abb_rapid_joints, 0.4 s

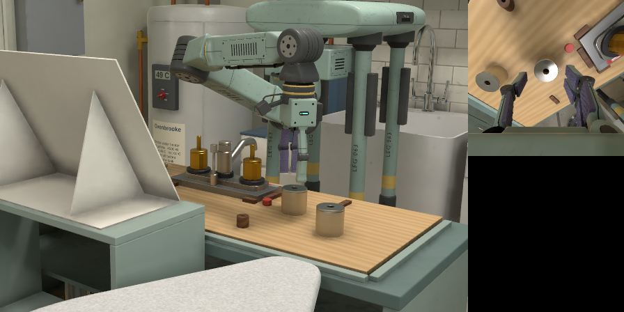R joints 23 114 -79 100 -64 96 123, 631 248 101, 0 0 -100, -68 -74 0, 68. Torso joints 575. Camera 1732 893 412, -79 -57 -22, -59 81 2
MoveAbsJ [23.4,114.0,-79.0,100.0,-64.5,95.9,122.7], vmax, fine, tool0;
g_MoveTo 68.4;
Set_torso [574.8];

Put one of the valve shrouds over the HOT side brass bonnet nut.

MoveAbsJ [23.6,113.2,-79.9,101.1,-65.4,94.7,123.1], vmax, fine, tool0;
